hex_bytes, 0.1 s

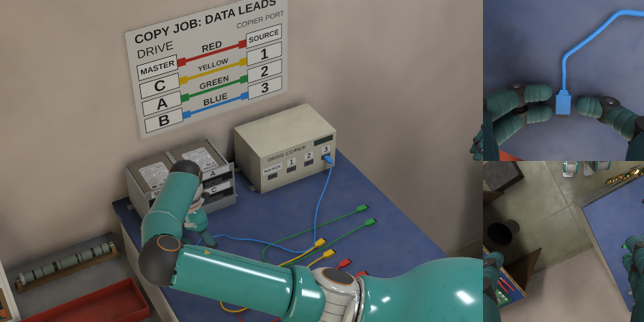R 517 965 1210, 0 100 0, -100 0 -4, 126, tips 0 -75 146, 12 74 147, -12 74 147. L -162 1290 1260, -1 100 0, 87 1 -49, 22, tips 0 20 129, 12 -19 131, -12 -19 131. Base. Camera 1290, -2 63 78, 100 4 0

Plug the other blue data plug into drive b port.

800800800800800800000800800800800800800800800800800800800800800800DCD8007C38018008367F480083C7F7800800800
